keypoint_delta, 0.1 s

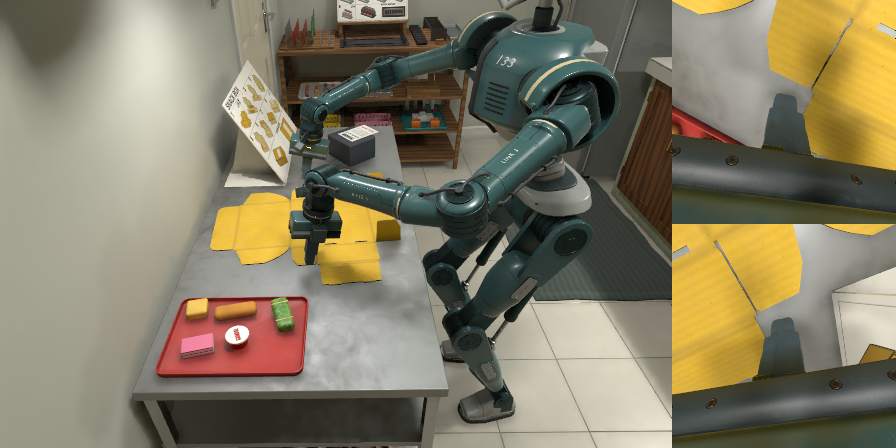R -117 699 1232, -19 98 2, -98 -19 9, 0. L -87 697 834, -20 98 -4, 95 20 24, 0. Base. Camera 1533, -2 58 81, 100 4 0

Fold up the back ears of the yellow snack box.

R495521501498500502498500501 L495521497499500498499500498 B500500500
